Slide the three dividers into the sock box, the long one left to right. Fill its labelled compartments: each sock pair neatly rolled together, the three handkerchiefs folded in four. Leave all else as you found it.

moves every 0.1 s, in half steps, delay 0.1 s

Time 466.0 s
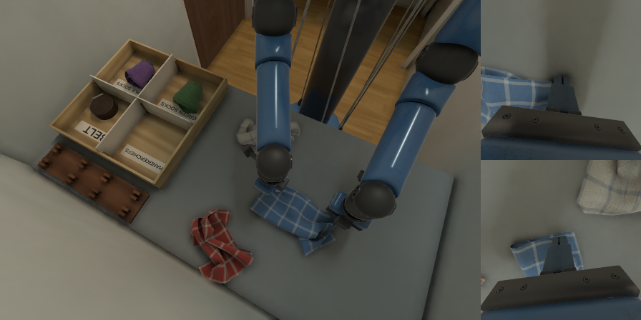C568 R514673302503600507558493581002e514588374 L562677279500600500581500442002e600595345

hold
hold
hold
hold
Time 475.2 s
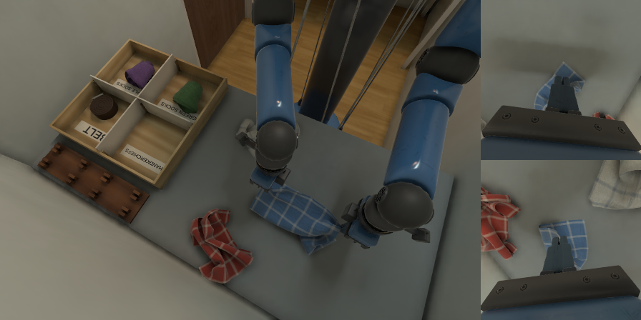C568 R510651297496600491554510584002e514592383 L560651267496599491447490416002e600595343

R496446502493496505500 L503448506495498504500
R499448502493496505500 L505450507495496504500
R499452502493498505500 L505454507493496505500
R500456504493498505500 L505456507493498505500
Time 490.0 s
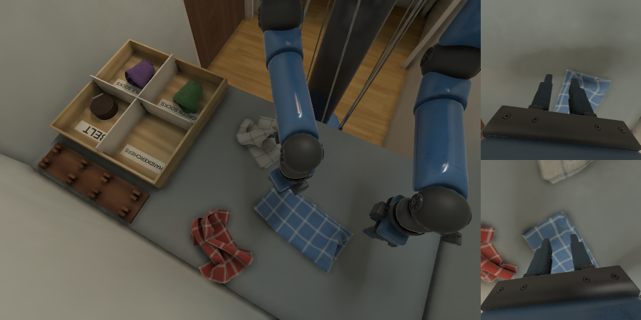C568 R524657296500600500591500542035e518589375 L577654270500600500442500418032e604595346

R511486485500526500500 L510478510
R511488485500526500500 L507480511
R510488483500526500500 L507480511500498500500
R510490483500528500500 L507480511
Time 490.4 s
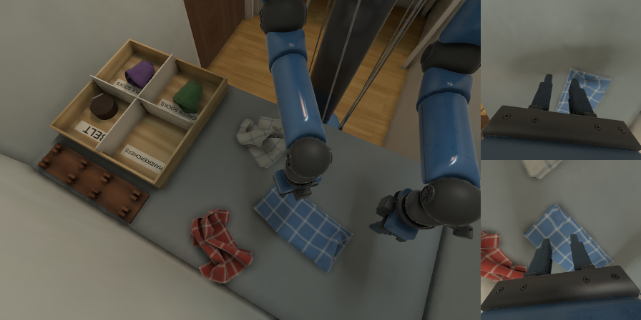C568 R527655292500600500597500523035e519587371 L579650273500600499443499418032e605596348

R510492483498528499503 L508482514497498501500
R510492483498528499500 L506482513
R512490484500528500500 L506480513497498501500
R512490484500530500500 L506480513
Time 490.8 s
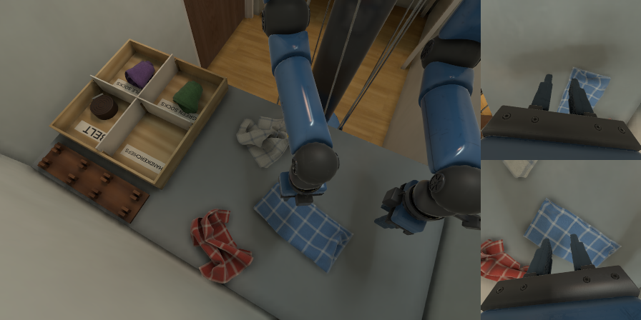C568 R529653289500600500600500501036e520585368 L580645275499600497444497417032e606596352

R510492483500530500500 L507482516499498502500
R511492481500528500500 L507484516498498503500
R511492481500528500500 L507482516496498502500
R510494483500530500500 L506482517
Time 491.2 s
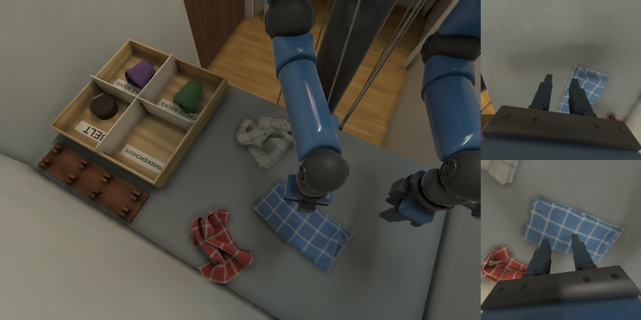C568 R531651285500600500598500478038e521582363 L582641279498600495446495416032e608596356

R511492481500530500500 L504484516497498501500
R511494481500528500500 L504484516496498502500
R511494481500528500500 L506484517
R513496482500530500500 L506484517497498501500
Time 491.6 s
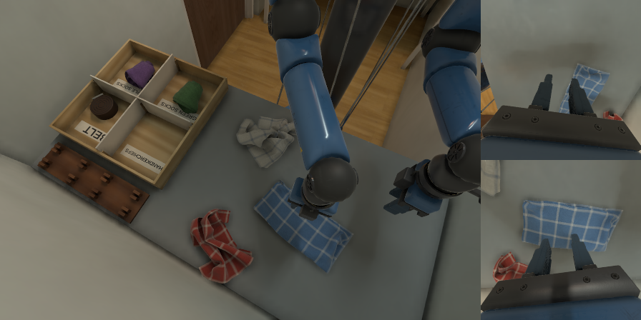C568 R534650280500600500590500457038e522579358 L583638282497600493447493416032e609596361

R514496480498530499503 L505486519496498502500
R511498481500528500500 L504486521
R510498483500526500500 L505486519499498502500
R506498490500516500500 L503490511
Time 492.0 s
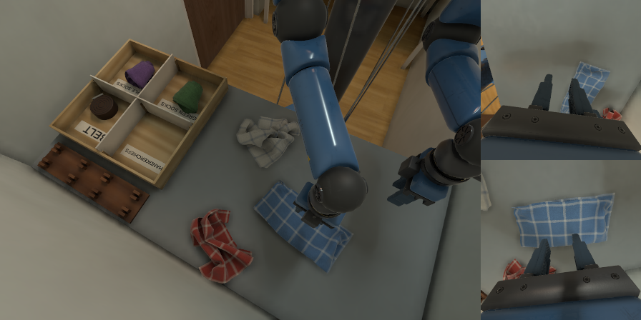C568 R537650276500600500579500438041e524575353 L584635287495599491448490415032e611596365

R502498497
hold
hold
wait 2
R500504500 L500504500
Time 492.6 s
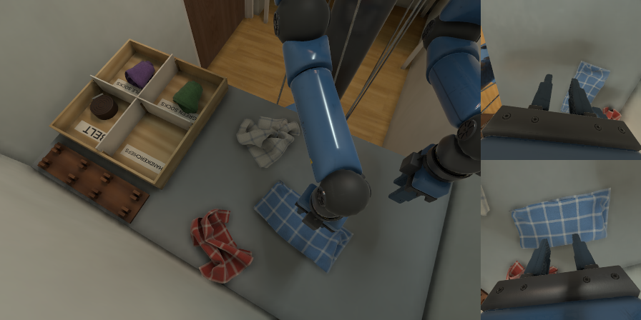C568 R537649276500600500577500437041e524574353 L584634287495600491448490415032e611596366

R500518500e499520502 L500518500e501518503
R500534500e499538502 L499534502e501536503
R500546500e500544500 L500546500e501544503
R501550498e501540498 L500550500e502542504
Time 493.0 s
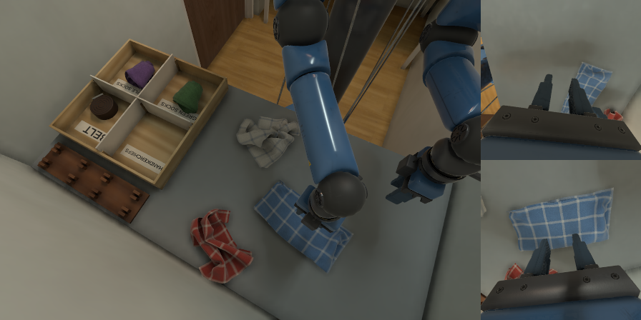C568 R537655276500600500578500437041e524581353 L584640287495599491448490415032e611602366

R500548500e500542500 L500548500e501542503
R500542500e499544502 L500542500e501542503
R500534500e500544504 L500534500e500542500
R500520500e500538504 L500520500e499534497
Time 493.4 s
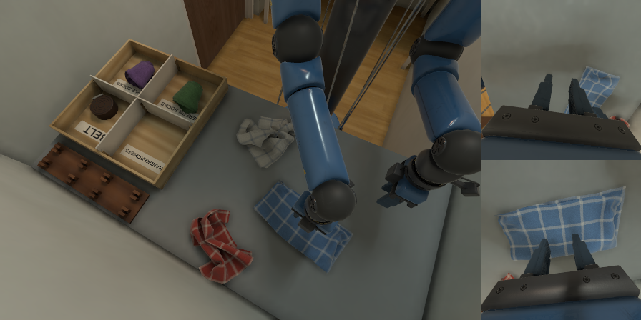C568 R537665276500600500578500437041e524590353 L584650287495600491448490415032e611612366

hold
hold
hold
hold
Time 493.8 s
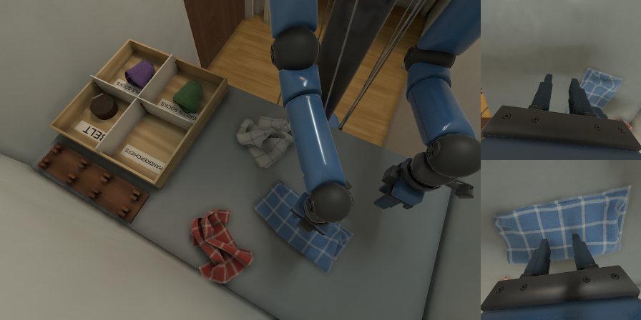C568 R537667276500600500578500437041e524592353 L584652287495599491448490415032e611614366

hold
R500512500
R502524501
R501530503
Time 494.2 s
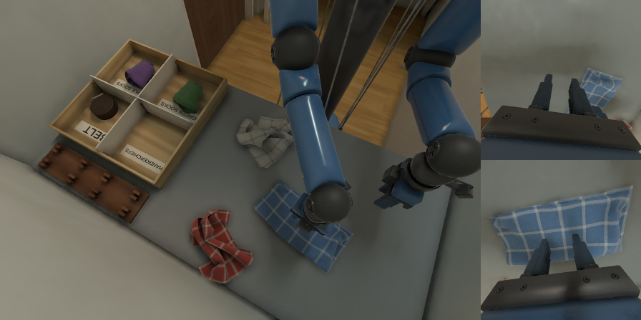C568 R537670276500600500577500437041e524591352 L584652287495600491448490415032e611614366

R502530501
R500528500
R500524500
R500516500
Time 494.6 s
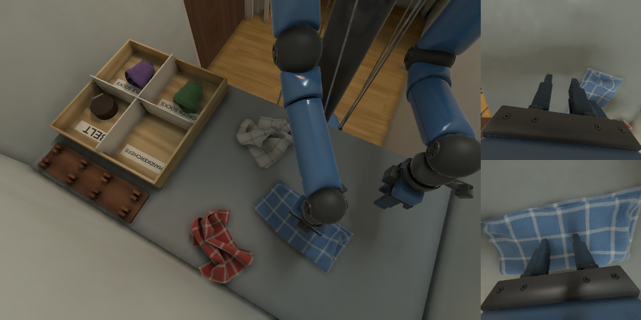C568 R537676276500600500578500437041e525589349 L584652287495600491448490415032e611614366

R501506503
hold
hold
hold
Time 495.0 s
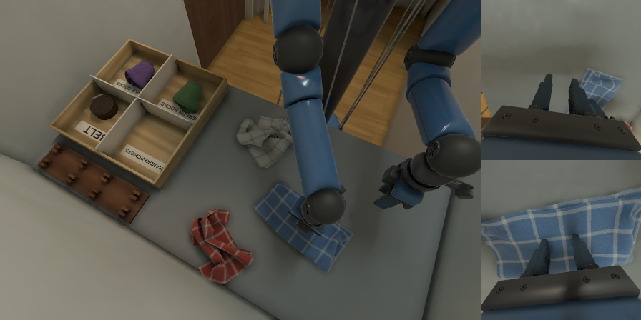C568 R537677276500600500578500437041e525589349 L584652287495600491448490415032e611614366

R500502500
hold
R500502500
R500502500500502500491
hold
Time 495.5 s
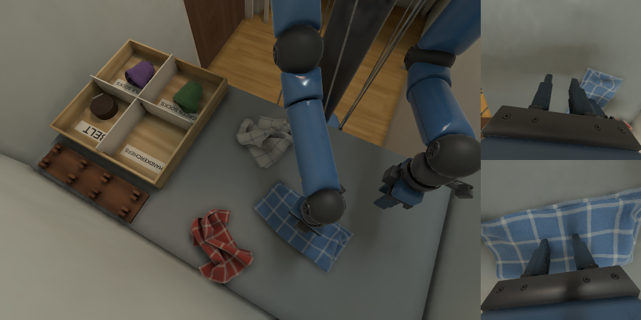C568 R537677276500600500577500437041e525589349 L584652287495600491448490415032e611614366

R500500500
R500502500
hold
R500502500
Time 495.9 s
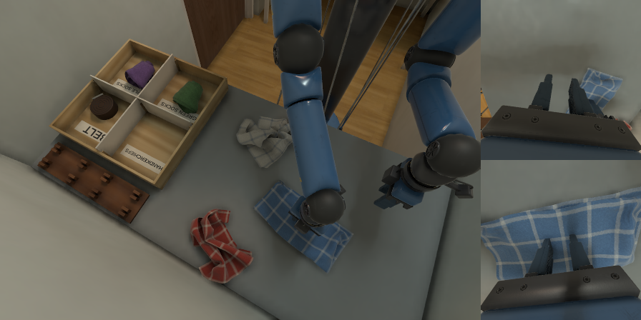C568 R537677276500600500577500436032e525588349 L584652287495600491448490415032e611614366

R500502500500500500490
R500504500
hold
R499504502
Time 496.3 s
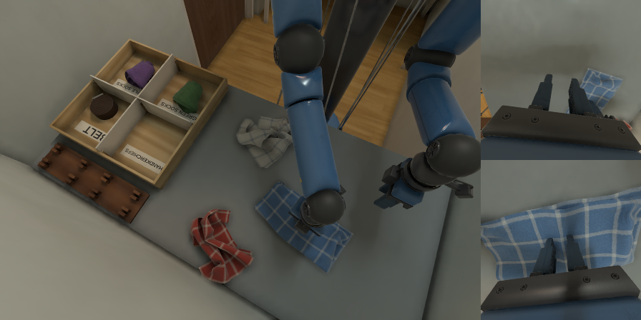C568 R537678276500600500577500436022e525588348 L584652287495599491448490415032e611614366

R499504502500500500490
R499504502500500500490
R499504502500500500494
R499504502500500500494
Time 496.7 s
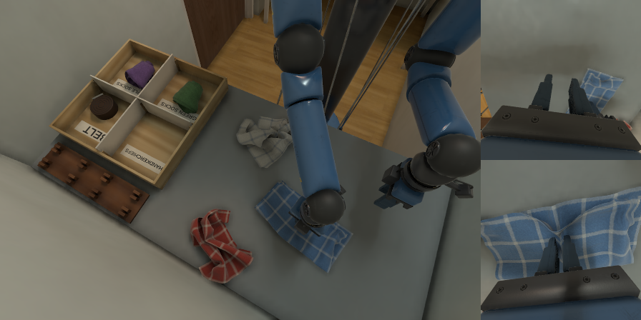C568 R537677276500600500577500436013e525588349 L584652287495599491448490415032e611614366

R499504502500500500494
hold
hold
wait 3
R498504503502498501495
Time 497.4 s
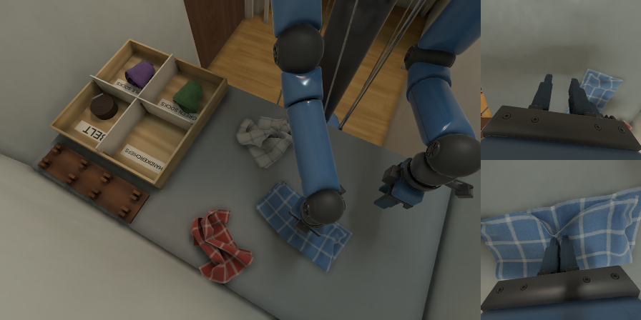C568 R537678276500600499577499436004e525588349 L584652287495599491448490415032e611614366

hold
R499504502500500500500
hold
hold
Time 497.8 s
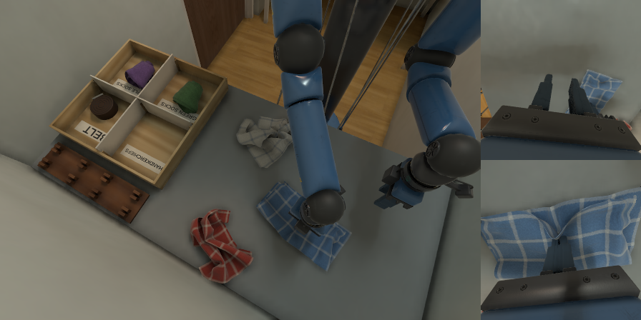C568 R537677276500600500577500437002e525588349 L584652287495599491448490415032e611614366

hold
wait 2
R501494503
R501484503
R499476502
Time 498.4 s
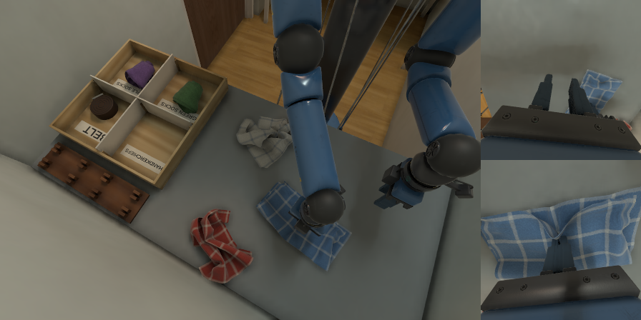C568 R537677276500600500577500437002e525590350 L584652287495600491448490415032e611614366

R499472502
R500470500
R500468500502500501500
R500466500
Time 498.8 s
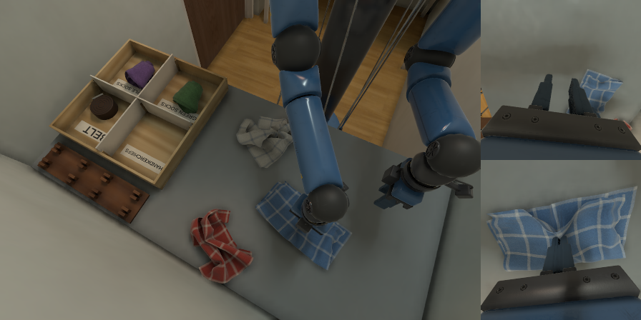C568 R537670276500600500577500437002e524592353 L584652287495600491448490415032e611614366

R500464500
R499462502
R499458502
R498456503
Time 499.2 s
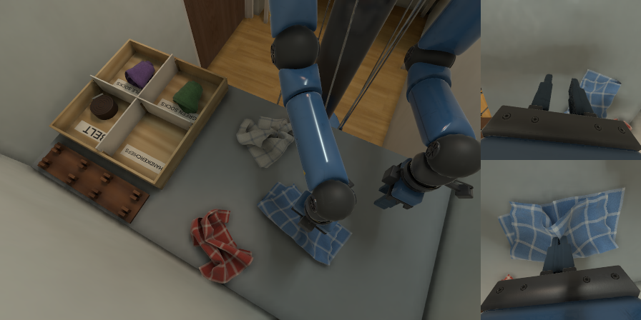C568 R537662276500600500577500437002e524593354 L584652287495600491448490415032e611614366

R496454502500498500500
R495454501
R495456501
R493460505500498500500
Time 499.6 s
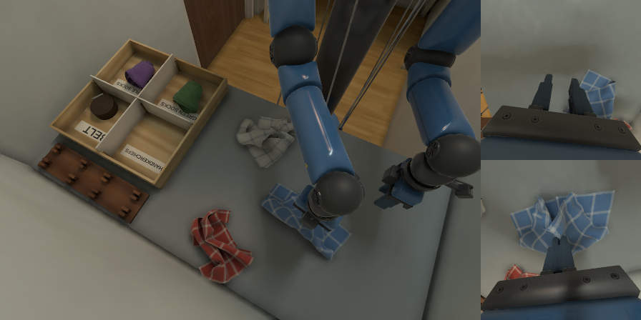C568 R536652277500600500578500437002e523594356 L584652287495600491448490415032e611614366

R489464507500496500500
R482468511502496501500
R479470513502496501500
R475472515500494500500
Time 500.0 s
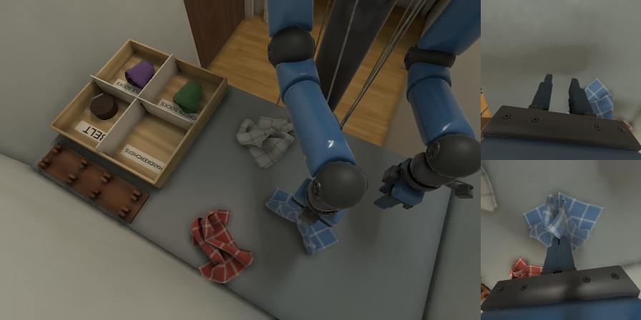C568 R533644278499600500579500439002e522596357 L584652287495600491448490415032e611614366

R473476514
R483486509
hold
R500500500500498500500
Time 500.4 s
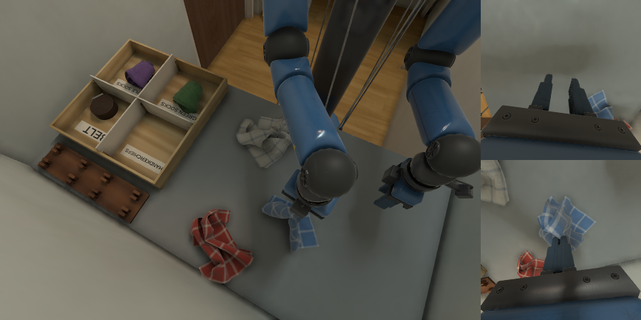C568 R529640281500600500581500441002e520597359 L584652287495600491448490415032e611614366

hold
hold
hold
hold
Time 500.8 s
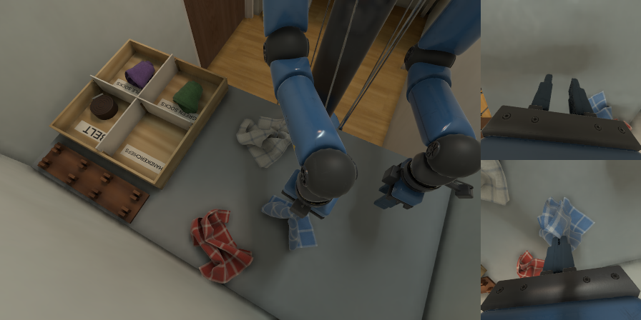C568 R529640281500600500581500442002e520597359 L584652287495600491448490415032e611614366

hold
hold
R493508492
R484516484
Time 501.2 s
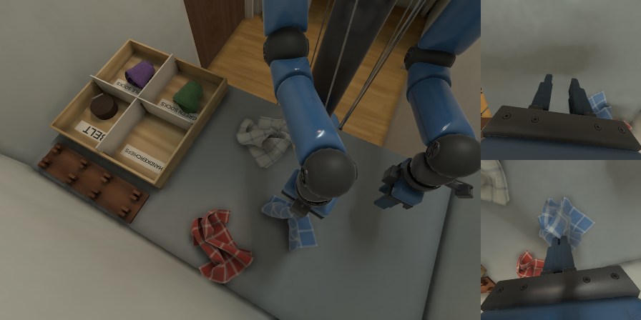C568 R528641280500600500581500442002e520597358 L584652287495599491448490415032e611614366

R479520481499500502500
R479522481
R483522481497500501500
R485522482495500501500
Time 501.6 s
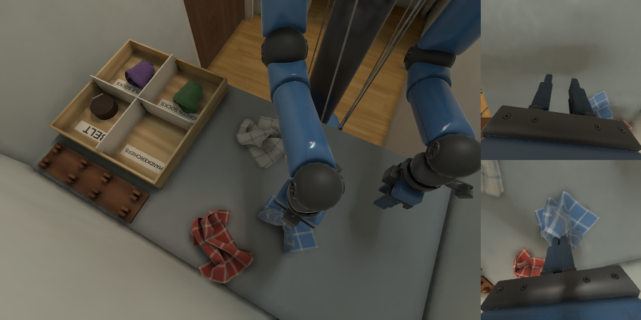C568 R524646276499600499581500442002e519595355 L584652287495600491448490415032e611614366

R484524484
R485526487
R485528487497502501500
R486532485496502502500
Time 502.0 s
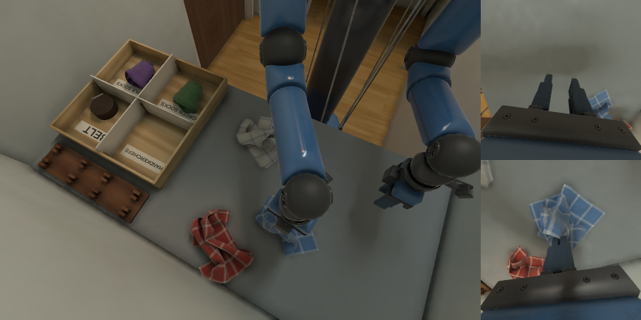C568 R521652272498600497581500441002e517594354 L584652287495599491448490415032e611614366

R487536486495502504500
R487540486495502504500
R486540488496502502500
R488538489496502502500
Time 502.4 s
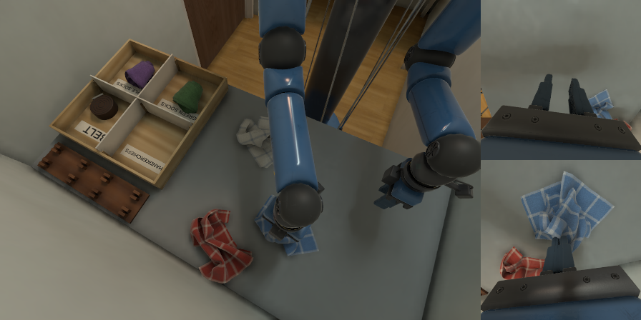C568 R518661269496600495580500440002e517592351 L584652287495599491448490415032e611614366

R489536487495502501500
R490532490496502502500
R492524491495502504500
R495516493495500504510
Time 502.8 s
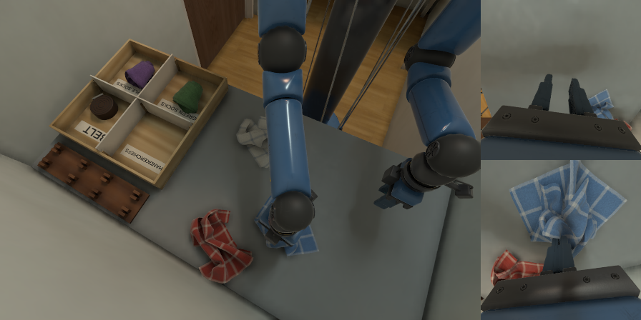C568 R515668267493599492579500439002e517589349 L584652287495600491448490415032e611614366

R498510496497500501509
R498504496498500499520
R498500496
R498500499500500500516
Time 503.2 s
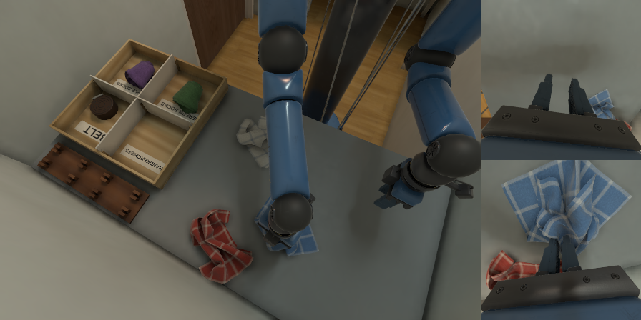C568 R515669266493599490579500439011e516588348 L584652287495600491448490415032e611614366

R498500499
hold
R499498497
R501498498500500500505
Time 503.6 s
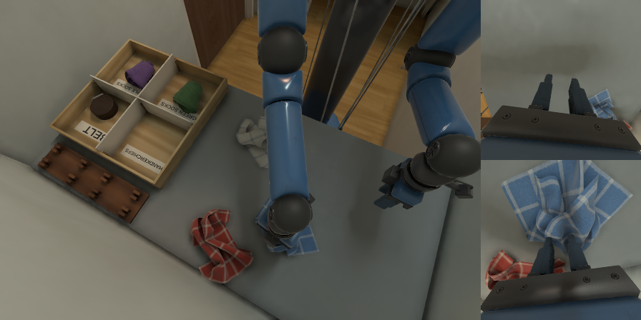C568 R515669265493599490579500439027e516588348 L584652287495600491448490415032e611614366

R500498500
R499496502
R499492502502494501500
R501488503503488499500
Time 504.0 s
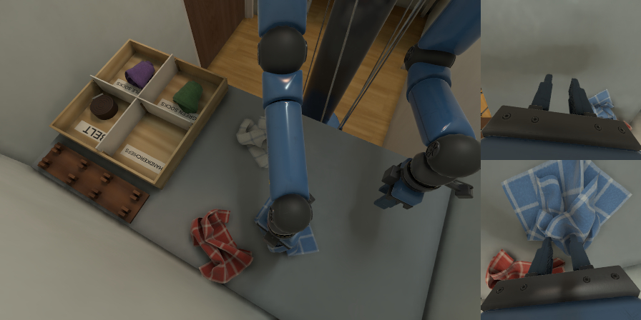C568 R514668266493599491580500440032e516588348 L584652287495600491448490415032e611614366

R501482505504486498500
R500476512504486498500
R501470514501486498500
R500464516503484499500
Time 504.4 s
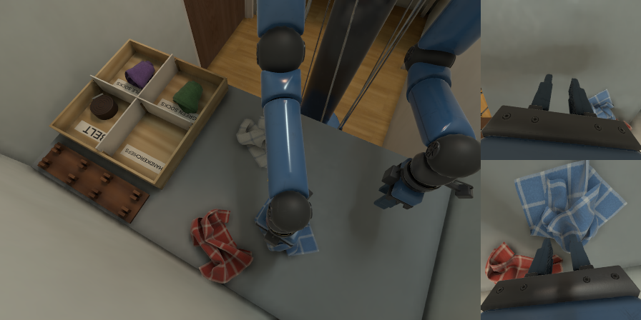C568 R515663267495600492586500450032e516591351 L584652287495600491448490415032e611614366

R501460519504484498500
R502460517504486498500
R500476512
hold
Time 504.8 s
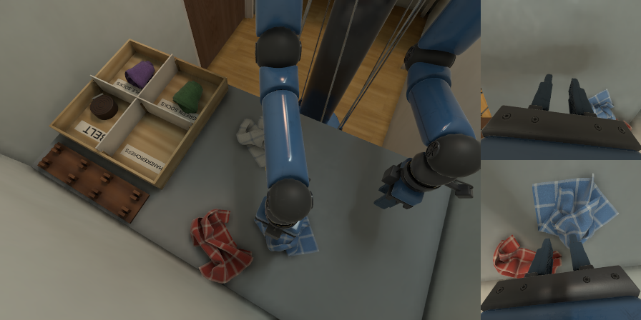C568 R515656271497600494591500458032e515594354 L584652287495600491448490415032e611614366

hold
hold
R499498509500488500500 L485500489500508500500
R501498519502476501500 L471500479501514498500
